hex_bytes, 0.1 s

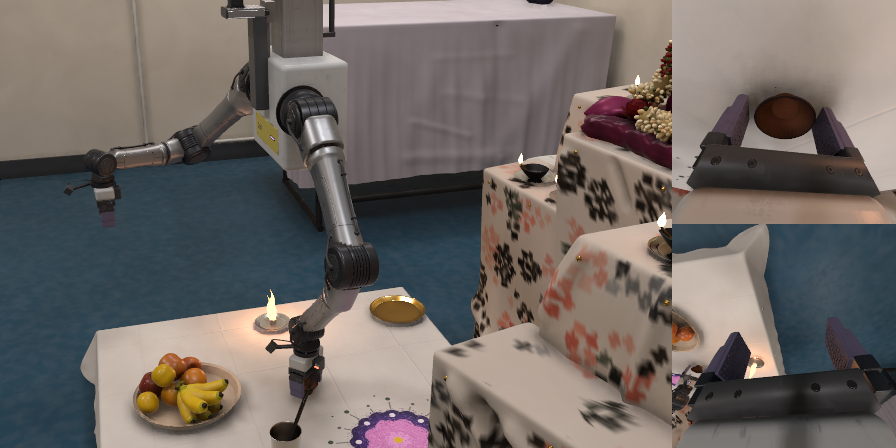R -693 876 2103, 0 100 0, -36 0 93, 94. L -71 1174 1666, -1 100 0, 49 1 87, 79. Base. Camera 1199, 0 39 92, 100 -1 0

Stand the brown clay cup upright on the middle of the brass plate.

800800800800800800000800800800800800800620800800800
